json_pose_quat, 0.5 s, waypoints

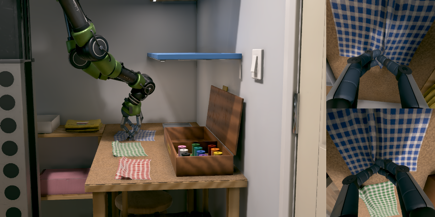R 375 115 28, 5 -1 -100, 100 -4 5, 0, tips 0 -11 143, 12 -2 145, -12 -1 144. L 383 302 29, 5 0 -100, -100 4 -5, 0, tips 0 1 144, 12 -8 147, -12 -10 144. Base. Camera 364 -1770 410, 8 99 -14, 100 -8 -1
{"right": {"position": [0.375, 0.115, 0.028], "rotation": [0.018, 0.721, 0.692, 0.015], "gripper": 0.000, "thumb": [0.000, -0.011, 0.143], "index": [0.012, -0.002, 0.145], "middle": [-0.012, -0.001, 0.144]}, "left": {"position": [0.383, 0.302, 0.029], "rotation": [0.018, -0.693, 0.721, -0.018], "gripper": 0.000, "thumb": [0.000, 0.001, 0.144], "index": [0.012, -0.008, 0.147], "middle": [-0.012, -0.010, 0.144]}, "base": [0.000, 0.000, 0.000]}

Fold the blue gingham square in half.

{"right": {"position": [0.390, 0.115, 0.078], "rotation": [0.109, 0.707, 0.691, 0.107], "thumb": [0.000, 0.009, 0.132], "index": [0.012, -0.019, 0.135], "middle": [-0.012, -0.016, 0.136]}, "left": {"position": [0.393, 0.301, 0.077], "rotation": [0.109, -0.692, 0.705, -0.109], "thumb": [0.000, -0.023, 0.130], "index": [0.012, 0.016, 0.135], "middle": [-0.012, 0.004, 0.138]}}
